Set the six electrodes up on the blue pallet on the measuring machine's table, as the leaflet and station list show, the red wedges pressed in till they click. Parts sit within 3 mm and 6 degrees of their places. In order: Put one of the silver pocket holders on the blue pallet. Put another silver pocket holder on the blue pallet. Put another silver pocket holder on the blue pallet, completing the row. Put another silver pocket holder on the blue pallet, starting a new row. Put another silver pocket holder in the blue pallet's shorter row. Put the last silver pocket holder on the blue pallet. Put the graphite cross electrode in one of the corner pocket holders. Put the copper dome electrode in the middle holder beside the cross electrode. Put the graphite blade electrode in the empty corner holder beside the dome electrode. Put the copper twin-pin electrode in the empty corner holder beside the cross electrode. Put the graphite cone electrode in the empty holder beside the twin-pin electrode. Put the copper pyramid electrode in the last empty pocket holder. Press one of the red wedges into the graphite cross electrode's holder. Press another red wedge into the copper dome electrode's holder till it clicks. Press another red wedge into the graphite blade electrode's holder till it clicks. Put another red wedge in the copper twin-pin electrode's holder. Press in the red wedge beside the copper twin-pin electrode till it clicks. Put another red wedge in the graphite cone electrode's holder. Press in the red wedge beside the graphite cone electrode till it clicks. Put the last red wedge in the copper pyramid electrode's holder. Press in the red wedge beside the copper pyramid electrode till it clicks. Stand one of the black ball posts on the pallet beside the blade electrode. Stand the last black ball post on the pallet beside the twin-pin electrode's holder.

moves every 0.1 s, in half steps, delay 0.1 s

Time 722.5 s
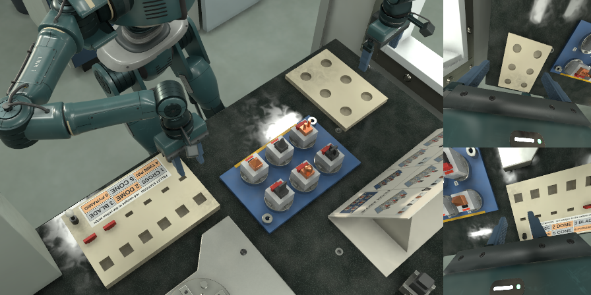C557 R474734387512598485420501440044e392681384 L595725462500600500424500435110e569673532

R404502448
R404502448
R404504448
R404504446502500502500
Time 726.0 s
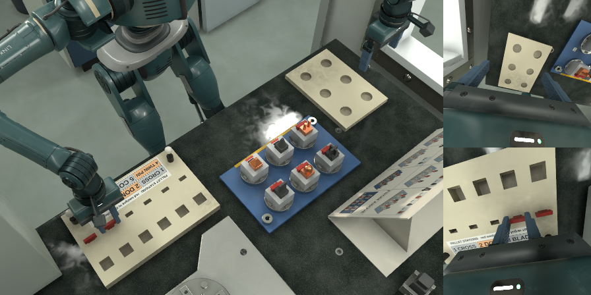C557 R427757362510599486420500440031e357682404 L595725462500600500424500435110e569673532

R504402500
R516398505
R533404515
R557430528
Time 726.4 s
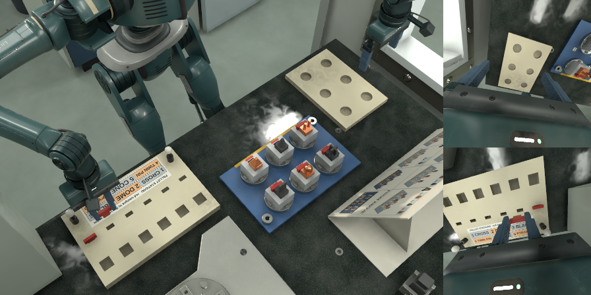C557 R429737363511598486420500440031e356681405 L595725462500600500424500435110e569673532

R580456539
R596482546e562496449 Le498500500
R602496548500500498500e572490451
R602500550
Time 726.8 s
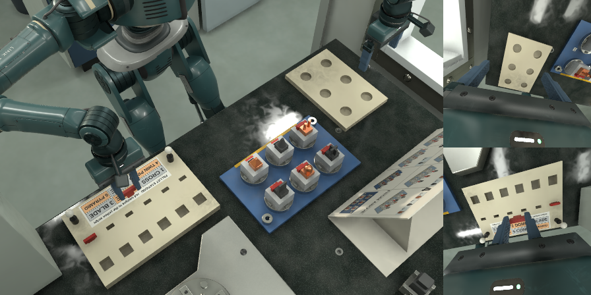C557 R446729372510599486420499440031e365681397 L595725462500600500424500435110e569673532

R600502552
R602502552
R602500550
R602500552
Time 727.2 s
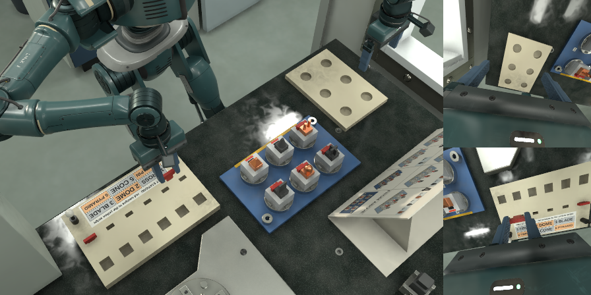C557 R467729382510599486420500440031e384679387 L595725462500600500424500435110e569673532

R602502552
R602502552e614492487
R600502550e608492495
R598500550e604492503
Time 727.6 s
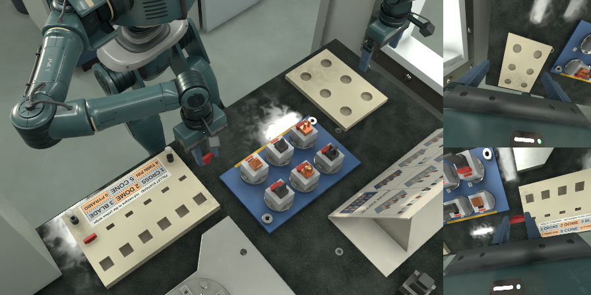C557 R489730393510599486420499440031e407678382 L595725462500600500424500435110e569673532

R600500550
R602500550
R600502550
R600504552
